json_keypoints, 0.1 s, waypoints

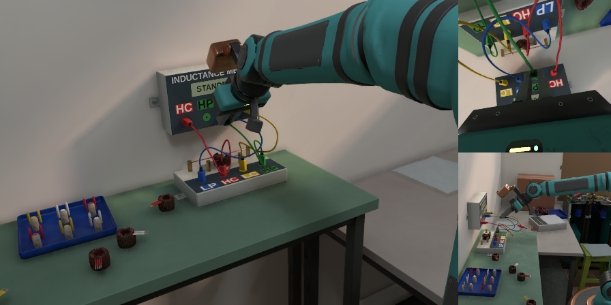R 685 -205 196, 74 -13 -66, 17 99 0, 13. Camera -63 362 488, 74 -56 -37, -62 -78 -6
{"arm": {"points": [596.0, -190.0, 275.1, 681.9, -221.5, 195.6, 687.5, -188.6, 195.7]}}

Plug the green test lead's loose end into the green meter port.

{"arm": {"points": [655.7, -204.3, 257.3, 743.3, -230.8, 179.1, 747.0, -211.1, 179.1]}}
